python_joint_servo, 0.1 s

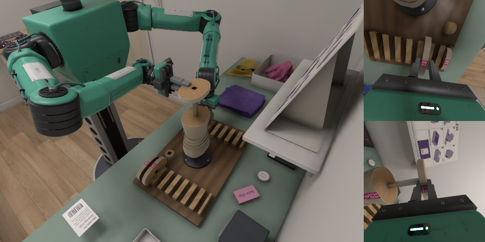R joints 93 18 -107 124 -3 -106 16, 588 -9 380, 100 0 0, 0 0 100, 15. L joints 80 38 -99 102 79 -76 -24, 564 162 110, 0 -1 -100, -100 0 0, 24. Torso joints 707. Base. Camera 931 -480 776, -46 57 -69, 82 57 -7
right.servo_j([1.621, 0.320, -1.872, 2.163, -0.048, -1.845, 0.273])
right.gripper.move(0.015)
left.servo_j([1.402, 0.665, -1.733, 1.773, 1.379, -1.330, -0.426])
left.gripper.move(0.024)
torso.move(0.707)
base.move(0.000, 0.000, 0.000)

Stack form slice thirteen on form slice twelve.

right.servo_j([1.587, 0.307, -1.924, 2.140, -0.094, -1.848, 0.312])
right.gripper.move(0.008)
left.servo_j([1.386, 0.659, -1.745, 1.762, 1.364, -1.310, -0.433])
torso.move(0.704)
